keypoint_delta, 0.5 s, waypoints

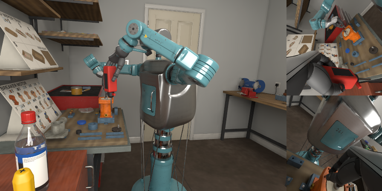R -223 193 1093, 0 100 0, 100 0 -8, 0, tips 16 36 125, 17 52 126, 7 45 65. L -136 67 720, -28 93 -23, 62 0 -78, 36, tips 16 -21 124, 22 -72 125, 5 -72 126. Base. Camera 392, 1 19 98, 100 -3 0

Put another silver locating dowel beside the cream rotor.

R501505500t502510497i500496498m500500500 L500499500491500512510500489t502473493i499518495m500507498
